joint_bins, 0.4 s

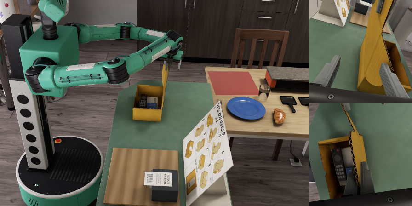R joints 105 9 -93 62 117 -88 -38, 673 43 249, -10 26 -96, 99 3 -10, 2. L joints 75 45 -71 75 143 -67 -67, 694 173 186, -1 -94 -34, -99 -3 12, 69. Torso joints 539. Base. Camera 731 -1631 1208, -6 81 -58, 99 10 4

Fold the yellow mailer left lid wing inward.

127 128 128 127 128 128 127 0 129 128 123 160 121 156 146 162 127 128 128 128
